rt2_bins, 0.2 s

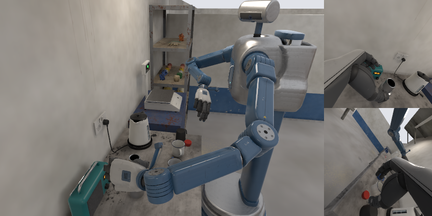R 350 124 202, 20 28 -94, -20 95 24, 83, tips 21 14 176, 34 119 178, 9 119 178, -14 58 94, -31 56 85. L 648 767 295, 14 -83 -54, -99 -15 -3, 104, tips 21 -4 177, 30 -129 178, 5 -129 178, -18 -129 173, -39 -132 153. Camera 406 1387 869, 15 -89 -44, -98 -17 0

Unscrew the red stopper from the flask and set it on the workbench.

1 128 128 128 128 128 128 98 128 128 128 128 128 128 128 128 128 128 128 128 128 128 128 128 128 128 128 128 128 60 128 128 128 128 128 128 128 128 128 128 128 128 128 128 128
